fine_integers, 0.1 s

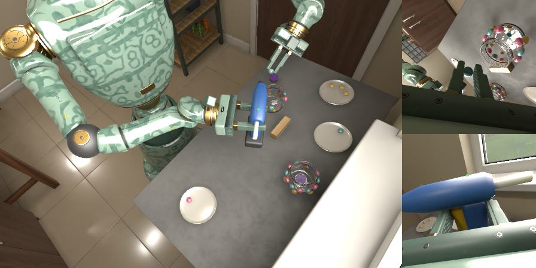R 569 177 1037, 73 69 0, 69 -73 1, 50. L 397 384 955, 7 -76 -64, 69 50 -52, 17. Base. Camera 852 -113 1625, -50 19 -84, 57 81 -16
56863,17651,103687,-17809,-7143,-17813,5029,39697,38390,95540,9175,23823,-10729,1732,0,0,0

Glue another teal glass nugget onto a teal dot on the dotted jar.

56852,17644,103752,-17798,-7128,-17819,4851,37937,41486,91685,6997,23904,-12549,1156,-1,3,2
